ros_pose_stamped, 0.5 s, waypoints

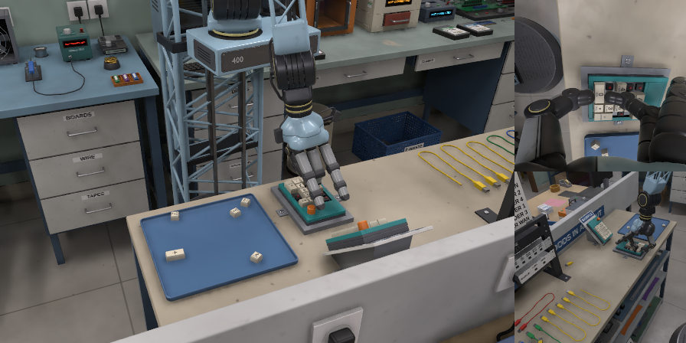R 557 -82 39, 11 12 -99, 98 -15 9, 14, tips 0 -21 158, 30 120 162, 0 17 160, -30 118 163. Camera 1317 -691 686, -71 44 -55, 52 86 1
pose: {position: {x: 0.5568, y: -0.0822, z: 0.0387}, orientation: {x: -0.755, y: -0.650, z: -0.082, w: 0.011}}
gripper: {position: 0.0142}
thumb: {thumb_x: 0.0000, thumb_y: -0.0208, thumb_z: 0.1578}
index: {index_x: 0.0303, index_y: 0.1196, index_z: 0.1616}
middle: {middle_x: 0.0000, middle_y: 0.0167, middle_z: 0.1603}
ring: {ring_x: -0.0303, ring_y: 0.1183, ring_z: 0.1626}

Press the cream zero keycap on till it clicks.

pose: {position: {x: 0.5570, y: -0.0822, z: 0.0456}, orientation: {x: -0.755, y: -0.650, z: -0.081, w: 0.012}}
gripper: {position: 0.0162}
thumb: {thumb_x: 0.0000, thumb_y: -0.0209, thumb_z: 0.1577}
index: {index_x: 0.0303, index_y: 0.1238, index_z: 0.1574}
middle: {middle_x: 0.0000, middle_y: 0.0187, middle_z: 0.1603}
ring: {ring_x: -0.0303, ring_y: 0.1223, ring_z: 0.1594}
